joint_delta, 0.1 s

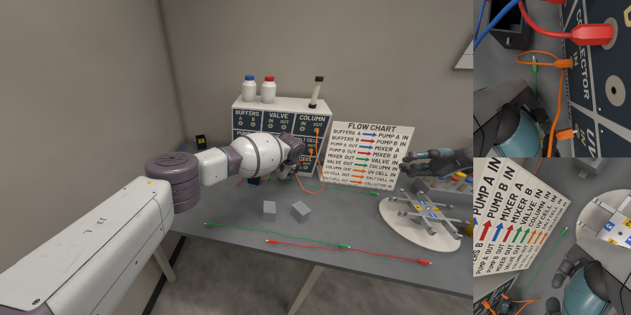R joints 27 78 8 85 111 -74 93, 668 -617 1043, 39 88 -27, 21 -37 -91, 7, tips 24 39 133, 26 78 136, 8 55 93. L joints 104 -7 -93 53 -106 61 -16, 860 -345 851, 29 -77 -56, -3 -60 80, 0, tips 25 -48 133, 28 -65 136, 9 -55 79. Torso joints 441. Base. Camera 222 -6 1413, 81 -6 -58, -7 -100 0

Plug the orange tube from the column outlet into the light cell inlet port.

R504500495498500500499499t500499500i500500500m500499500 L503506503503503503496500t501487493i503515491m500500501 B500500500
